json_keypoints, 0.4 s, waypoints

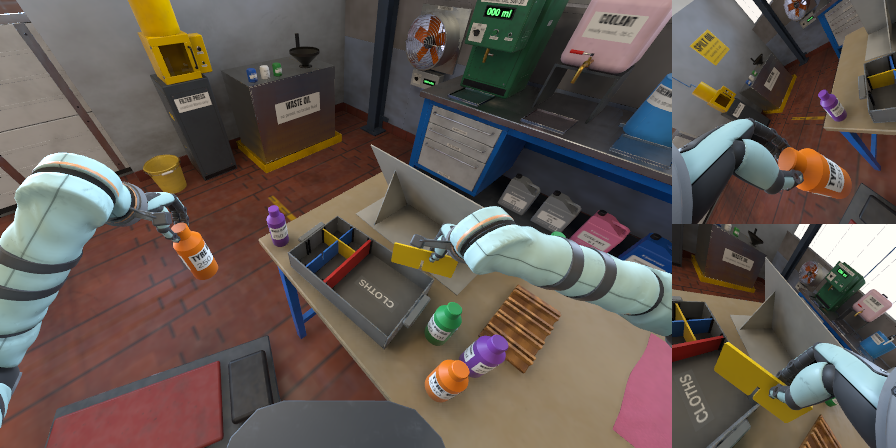R 404 -204 1073, 6 13 -99, 92 -40 0, 0, tips 14 33 104, 18 43 106, 5 44 105. L 420 310 1132, 0 0 -100, -100 -9 0, 21, tips 13 -23 105, 19 -58 106, 3 -55 105. Base. Head 0 45. Camera 86 0 1503, 69 0 -72, 0 -100 0
{"right": {"points": [397.5, -219.2, 1192.1, 395.1, -199.6, 1073.3, 413.4, -207.6, 1073.3], "thumb": [13.6, 33.5, 104.0], "index": [18.1, 43.2, 105.7], "middle": [5.4, 44.1, 104.8]}, "left": {"points": [420.5, 309.2, 1252.1, 399.8, 307.7, 1132.1, 441.1, 311.5, 1132.1], "thumb": [13.1, -22.6, 104.7], "index": [18.6, -58.2, 105.6], "middle": [3.5, -55.0, 105.2]}, "base": [0.0, 0.0, 0.000], "head": [0.001, 0.785]}

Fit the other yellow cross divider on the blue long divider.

{"right": {"points": [422.7, -153.8, 1187.0, 422.7, -133.8, 1068.3, 440.2, -143.4, 1068.4], "thumb": [20.0, 67.5, 83.0], "index": [14.7, 17.6, 90.6], "middle": [4.0, 31.7, 97.4]}, "left": {"points": [420.6, 310.0, 1252.7, 407.4, 309.1, 1132.7, 433.5, 311.6, 1132.7], "thumb": [15.4, -39.7, 99.6], "index": [17.4, -43.6, 101.5], "middle": [3.7, -52.0, 104.1]}, "base": [0.1, 0.0, 0.000]}
